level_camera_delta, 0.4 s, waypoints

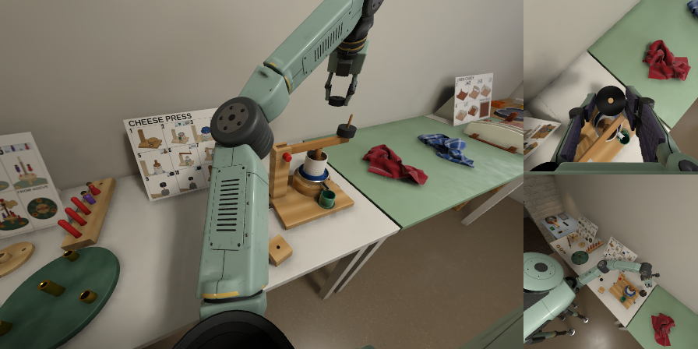R 244 166 589, 19 89 41, 91 0 -42, 47. Base. Head -21 40. Camera 507, 0 64 76, 100 0 0

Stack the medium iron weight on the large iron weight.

R543496457501500500491 B500500500
